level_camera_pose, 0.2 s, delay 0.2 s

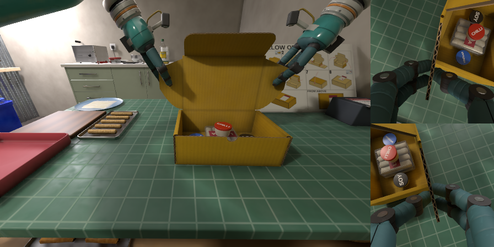R 244 60 388, -50 86 13, 28 2 96, 0, tips 0 -9 144, 12 6 145, -12 9 146. L -47 62 391, 49 87 11, 29 -3 -96, 0, tips 0 7 143, 12 -7 144, -12 -9 145. Base. Head 0 26. Camera 220, 0 43 90, 100 0 0
R561515347450586513528502596000t500500500i500500500m500500500 L488515348549587511529497404000t500500500i500500500m500500500 B500500500 E500500

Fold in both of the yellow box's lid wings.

R560514345450586512548516586008t500496502i500505502m500502501 L489515346549586512549484414000t500493497i500504498m500507497 E501500
